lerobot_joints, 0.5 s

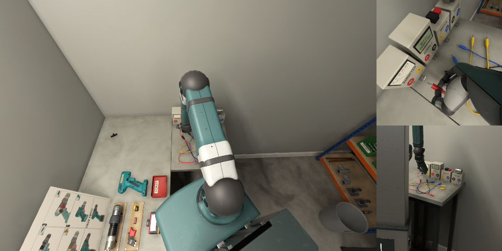R joints 14 62 108 -16 111, 595 -105 77, 66 42 -62, -17 -73 -67, 0, tips 17 36 106, 19 56 108, 6 45 62. Torso joints 886. Base. Camera 6 138 950, 53 -28 -80, -47 -88 0
{"j1.pos": 13.8, "j2.pos": 61.8, "j3.pos": 107.8, "j4.pos": -15.9, "j5.pos": 110.8, "grip.pos": 0, "thumb_x.pos": 17.3, "thumb_y.pos": 36.3, "thumb_z.pos": 106.0, "index_x.pos": 18.5, "index_y.pos": 56.1, "index_z.pos": 108.0, "middle_x.pos": 6.5, "middle_y.pos": 44.8, "middle_z.pos": 62.4, "t1.pos": 886.4, "forward.pos": 0.0, "left.pos": 0.0, "turn_left.pos": 0.0}

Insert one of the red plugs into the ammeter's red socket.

{"j1.pos": 10.2, "j2.pos": 69.5, "j3.pos": 93.9, "j4.pos": -5.9, "j5.pos": 121.4, "grip.pos": 0, "thumb_x.pos": 20.4, "thumb_y.pos": 55.8, "thumb_z.pos": 93.5, "index_x.pos": 23.0, "index_y.pos": 36.8, "index_z.pos": 93.6, "middle_x.pos": 6.5, "middle_y.pos": 44.7, "middle_z.pos": 62.4, "t1.pos": 886.4, "forward.pos": 0.0, "left.pos": 0.0, "turn_left.pos": 0.0}
